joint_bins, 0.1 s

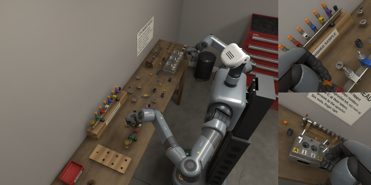R joints -46 55 58 118 -109 72 -169, 342 -522 160, 1 1 -100, 92 -40 0, 36, tips 17 21 123, 26 73 125, 6 73 124, -13 40 66. L joints 20 81 -27 131 58 -58 38, 527 243 124, 0 0 -100, -95 32 0, 5, tips 17 -32 123, 24 -56 125, 6 -52 124, -13 -42 57. Torso joints 664. Base. Camera 211 963 1194, 26 -66 -71, -93 -36 0

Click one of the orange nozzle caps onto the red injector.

128 128 128 128 128 128 128 96 128 128 128 128 128 128 128 128 128 128 128 128 127 127 127 127 126 129 128 0 128 128 128 128 128 128 128 128 128 128 128 128 128 128 128 128
